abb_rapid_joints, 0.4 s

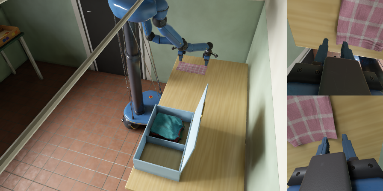R joints -5 31 47 5 -72 -134, 617 -148 52, 8 9 -99, 67 73 12, 34. L joints -32 3 87 -7 -89 -10, 416 34 53, 8 9 -99, -67 -73 -12, 34. Torso joints 787. Base. Camera -509 -1739 1469, 18 69 -70, 95 -32 -7
T_ROB_R: MoveAbsJ [-5.3,30.9,46.6,4.9,-72.5,-133.5], vmax, fine, tool0;
T_ROB_R: g_MoveTo 34.3;
T_ROB_L: MoveAbsJ [-32.3,3.5,86.7,-6.8,-89.1,-10.2], vmax, fine, tool0;
T_ROB_L: g_MoveTo 34.2;
Set_torso [786.9];
Set_base [0.0,0.0,0.0];

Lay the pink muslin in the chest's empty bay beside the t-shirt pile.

T_ROB_R: MoveAbsJ [-4.3,23.2,64.7,2.9,-83.8,-121.2], vmax, fine, tool0;
T_ROB_R: g_MoveTo 37.3;
T_ROB_L: MoveAbsJ [-29.2,4.8,90.3,-4.4,-93.1,-26.0], vmax, fine, tool0;
T_ROB_L: g_MoveTo 37.2;
Set_base [-0.1,-0.1,0.0];
